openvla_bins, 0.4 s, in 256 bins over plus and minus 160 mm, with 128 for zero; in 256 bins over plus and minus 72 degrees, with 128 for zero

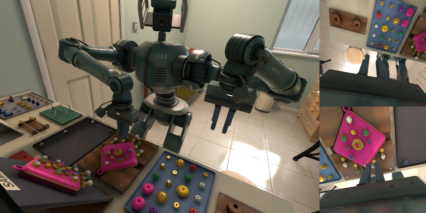R -142 109 605, -8 88 47, -88 -28 39, 13. L 169 57 438, -8 88 47, -89 -28 37, 20. Base. Camera 451, 7 -88 -46

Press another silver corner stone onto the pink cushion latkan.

143 139 120 128 128 128 0 128 128 128 128 128 128 46 128 128 128
